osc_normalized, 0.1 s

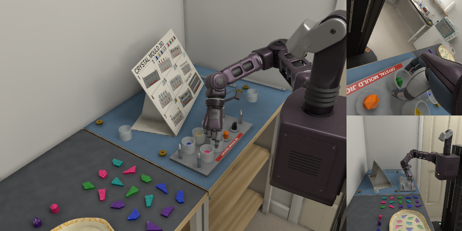R 350 -131 48, 0 0 -100, -35 93 0, 28, tips 14 11 104, 13 65 105, 5 37 53, -9 36 47, -18 35 42. Base. Camera -3 670 759, 45 -69 -57, -86 -51 -6

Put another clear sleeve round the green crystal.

[0.000, 0.000, 0.000, 0.000, 0.000, 0.000, 0.18, -0.001, -0.015, 0.000, -0.001, 0.015, 0.000, 0.000, 0.000, 0.000, 0.000, 0.000, 0.000, 0.000, 0.000, 0.000, 0.000, 0.000, 0.000]
